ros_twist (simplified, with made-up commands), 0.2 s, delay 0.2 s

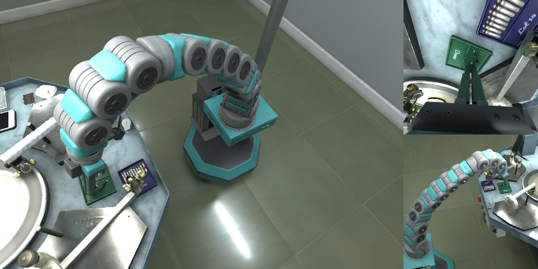R 231 -640 779, 10 -33 -94, 95 30 0, 4. Camera 516 -500 1354, -44 29 -85, 48 87 5

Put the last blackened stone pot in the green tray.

twist: {linear: {x: 0.003, y: 0.000, z: -0.002}, angular: {x: 0.00, y: 0.00, z: 0.00}}
gripper: {position: 0.019}
